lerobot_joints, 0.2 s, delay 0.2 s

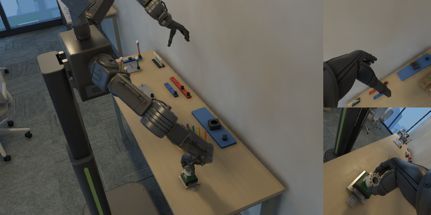R joints 64 78 -119 86 142 -47 -127, 293 -401 70, -1 2 -100, -10 99 2, 34, tips 14 12 105, 20 59 105, 4 59 106, -8 36 47, -17 33 45. L joints 135 16 -114 110 90 -67 93, 474 -16 482, 0 0 -100, -100 0 0, 81, tips 13 10 103, 18 -89 104, 3 -90 105, -11 -90 102, -24 -88 86. Torso joints 876. Base. Camera -116 -1227 1079, 29 76 -58, 90 -42 -9
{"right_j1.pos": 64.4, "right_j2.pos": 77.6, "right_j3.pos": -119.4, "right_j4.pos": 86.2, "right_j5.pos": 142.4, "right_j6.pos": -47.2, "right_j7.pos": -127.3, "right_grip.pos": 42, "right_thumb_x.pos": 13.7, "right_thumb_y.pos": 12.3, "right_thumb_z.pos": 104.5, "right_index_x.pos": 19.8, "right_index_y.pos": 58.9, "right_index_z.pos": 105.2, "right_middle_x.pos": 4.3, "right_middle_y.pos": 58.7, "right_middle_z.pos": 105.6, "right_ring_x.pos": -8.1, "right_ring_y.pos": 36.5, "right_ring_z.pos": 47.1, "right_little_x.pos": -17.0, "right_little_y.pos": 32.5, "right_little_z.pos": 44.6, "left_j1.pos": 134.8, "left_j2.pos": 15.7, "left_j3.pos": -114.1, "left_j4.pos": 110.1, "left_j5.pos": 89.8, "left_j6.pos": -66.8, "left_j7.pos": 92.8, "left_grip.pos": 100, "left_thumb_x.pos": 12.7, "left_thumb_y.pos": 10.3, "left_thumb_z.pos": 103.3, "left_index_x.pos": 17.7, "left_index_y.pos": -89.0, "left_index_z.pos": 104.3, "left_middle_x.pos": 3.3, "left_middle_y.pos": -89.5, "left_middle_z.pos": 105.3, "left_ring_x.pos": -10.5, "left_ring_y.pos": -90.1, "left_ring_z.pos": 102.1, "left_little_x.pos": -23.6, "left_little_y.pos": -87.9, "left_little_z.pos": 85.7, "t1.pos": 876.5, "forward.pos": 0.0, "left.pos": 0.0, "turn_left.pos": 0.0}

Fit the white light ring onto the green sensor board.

{"right_j1.pos": 63.1, "right_j2.pos": 76.7, "right_j3.pos": -118.9, "right_j4.pos": 84.8, "right_j5.pos": 144.5, "right_j6.pos": -47.8, "right_j7.pos": -129.2, "right_grip.pos": 24, "right_thumb_x.pos": 14.8, "right_thumb_y.pos": 30.4, "right_thumb_z.pos": 101.5, "right_index_x.pos": 18.9, "right_index_y.pos": 50.4, "right_index_z.pos": 103.3, "right_middle_x.pos": 4.2, "right_middle_y.pos": 50.7, "right_middle_z.pos": 103.2, "right_ring_x.pos": -8.2, "right_ring_y.pos": 36.6, "right_ring_z.pos": 46.8, "right_little_x.pos": -16.5, "right_little_y.pos": 32.5, "right_little_z.pos": 44.9, "left_j1.pos": 134.8, "left_j2.pos": 15.7, "left_j3.pos": -114.1, "left_j4.pos": 110.1, "left_j5.pos": 89.8, "left_j6.pos": -66.9, "left_j7.pos": 92.8, "left_grip.pos": 100, "left_thumb_x.pos": 12.7, "left_thumb_y.pos": 10.3, "left_thumb_z.pos": 103.3, "left_index_x.pos": 17.7, "left_index_y.pos": -89.0, "left_index_z.pos": 104.3, "left_middle_x.pos": 3.3, "left_middle_y.pos": -89.5, "left_middle_z.pos": 105.3, "left_ring_x.pos": -10.5, "left_ring_y.pos": -90.1, "left_ring_z.pos": 102.1, "left_little_x.pos": -23.6, "left_little_y.pos": -87.9, "left_little_z.pos": 85.7, "t1.pos": 876.5, "forward.pos": 0.0, "left.pos": 0.1, "turn_left.pos": 0.0}
